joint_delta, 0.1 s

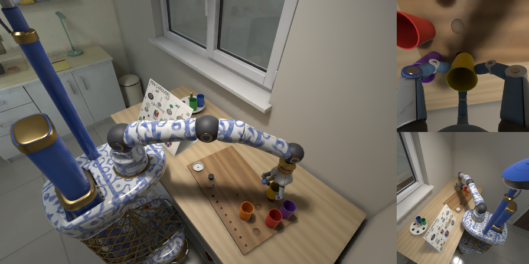R joints 45 70 -1 42 1 68 -91, 512 -460 844, 1 0 -100, 70 71 1, 48, tips 0 -33 137, 27 15 133, -27 15 133. Torso joints 537. Base. Camera -59 -617 1675, 45 55 -70, 78 -63 0

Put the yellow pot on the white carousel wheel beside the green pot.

R473417498626506456502485t500505499i492496496m508496497 B500500500
